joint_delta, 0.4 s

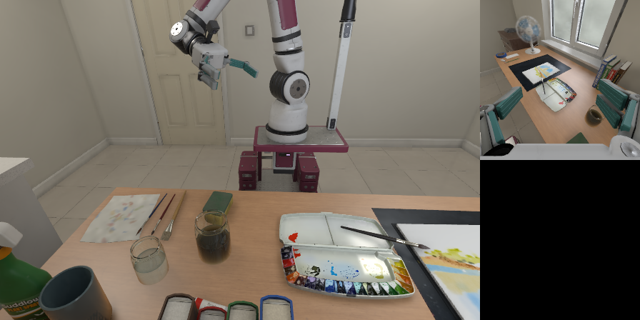R joints 63 5 -2 128 60 91 40, 621 -151 1111, 63 69 -36, 75 -66 3, 120. Torso joints 328. Camera 1223 -80 1218, -87 -11 -49, -10 99 -4

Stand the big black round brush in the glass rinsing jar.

R491499506514503482490500
